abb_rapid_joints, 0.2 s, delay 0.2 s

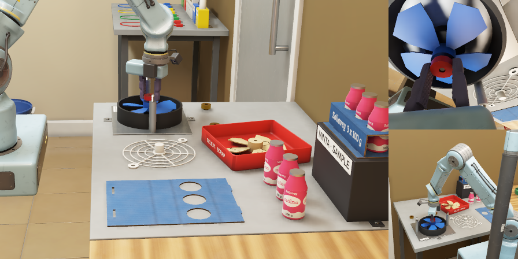R joints -51 38 -27 112 18 43 113, 460 245 71, -1 0 -100, 87 -49 -1, 29. Torso joints 516. Base. Camera 319 -1387 572, 14 93 -34, 99 -14 4
MoveAbsJ [-51.5,38.3,-27.4,112.5,18.4,42.5,113.4], vmax, fine, tool0;
g_MoveTo 28.9;
Set_torso [516.0];
Set_base [0.0,0.0,0.0];

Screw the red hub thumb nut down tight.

MoveAbsJ [-51.2,38.5,-27.4,112.2,18.5,42.6,113.4], vmax, fine, tool0;
g_MoveTo 44.2;
